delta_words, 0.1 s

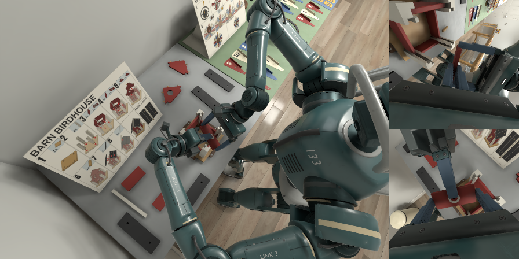R 126 626 232, -45 86 -24, -46 0 89, 96. L 108 624 223, 76 52 40, 46 -86 24, 7. Base. Camera 819, 9 92 37, 99 -10 0

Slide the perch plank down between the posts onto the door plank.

R right 0 open 14 L right 0 close 7 B500500500
